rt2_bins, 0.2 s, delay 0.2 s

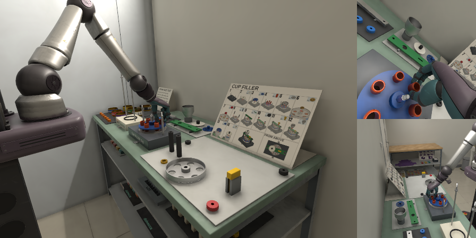R 554 54 97, 0 0 -100, 99 -12 0, 16, tips 15 31 125, 23 62 125, 6 62 125, -10 43 56, -22 42 51. Base. Camera -37 -737 382, 64 71 -28, 73 -68 -5

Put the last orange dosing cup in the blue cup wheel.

0 128 128 128 128 128 128 251 128 128 128 128 128 128 128 128 128 128 128 128 128 128 128 128 128 128
